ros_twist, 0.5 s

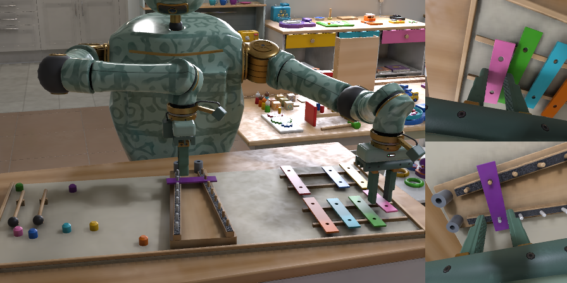R 488 14 938, 1 0 -100, 100 7 1, 33. L 602 440 907, 0 0 -100, 18 -98 0, 26. Base. Camera 1719 7 1456, -94 6 -35, 6 100 0

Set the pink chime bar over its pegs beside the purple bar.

right_twist: {linear: {x: -0.025, y: -0.231, z: 0.011}, angular: {x: 0.00, y: 0.01, z: 0.00}}
right_gripper: {position: 0.030}
left_twist: {linear: {x: -0.076, y: -0.210, z: 0.040}, angular: {x: 0.01, y: 0.00, z: 0.75}}
left_gripper: {position: 0.014}
cmd_vel: {linear: {x: 0.000, y: 0.000}, angular: {z: 0.000}}
